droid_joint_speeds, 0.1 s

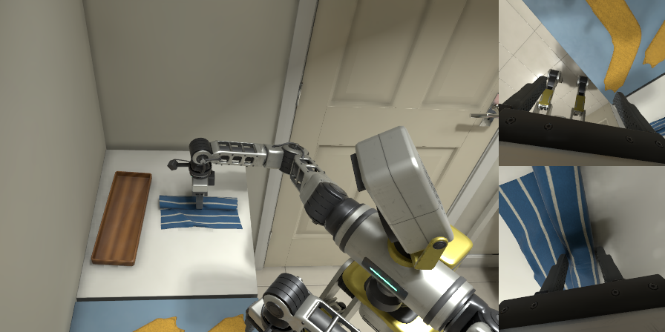R joints -54 49 70 100 -111 102 9, 145 -612 25, 0 0 -100, -61 -79 0, 47. L joints 111 3 -85 80 -70 100 -101, 400 -54 252, 0 0 -100, 0 -100 0, 110. Torso joints 341. Base. Camera 771 169 1170, -52 -49 -70, -74 66 9

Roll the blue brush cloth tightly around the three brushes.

[0.08, 0.02, 0.36, -0.40, 0.42, 0.24, -0.37, 0.65, 0.00, 0.00, 0.00, 0.00, 0.00, 0.00, 0.00, 0.00, 0.000, 0.000, 0.000, 0.00]
